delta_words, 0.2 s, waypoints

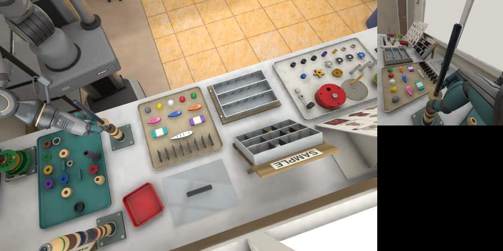R -283 510 206, 34 86 38, 75 0 -66, 14, tips 12 21 104, 13 58 105, 6 38 53. Base. Camera 1419, -5 93 35, 100 6 0

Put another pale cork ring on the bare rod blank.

R left 1 down 34 tipaway 0 close 14t501512497i501489498m500500500
